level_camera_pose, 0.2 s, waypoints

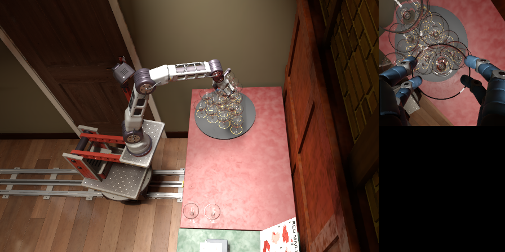R 12 1496 1254, 17 97 18, 73 0 -69, 75, tips 19 -47 147, 18 44 147, -18 40 147, -18 -44 147. Base. Camera 1852, -11 82 56, 99 13 0
R503874564517597518573500431075t500500500i500500500m500500500r500500500 B500500500

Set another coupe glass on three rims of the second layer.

R507876571517597520576500435060t500510499i500482498m500486498r500519498
